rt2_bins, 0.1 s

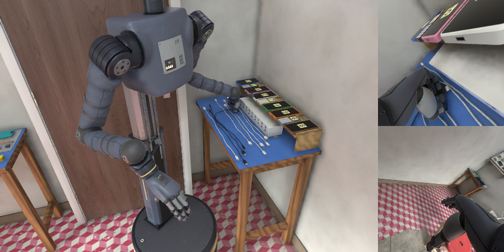R 340 -301 179, 0 0 -100, 99 17 0, 96, tips 15 -12 123, 21 106 124, 4 106 125, -13 107 122, -28 104 102. L 52 620 -4, -3 6 -100, 48 -87 -7, 4, tips 17 -32 106, 18 -58 108, 6 -43 74, -10 -40 66, -21 -39 60. Base. Camera 752 -672 830, -55 64 -54, 78 62 -5

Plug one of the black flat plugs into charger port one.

0 128 128 128 128 128 128 0 128 128 128 128 128 128 128 128 128 128 128 128 128 128 128 128 128 129 128 128 128 254 128 125 127 128 130 127 128 128 127 128 129 127 129 129 127 128 128 128
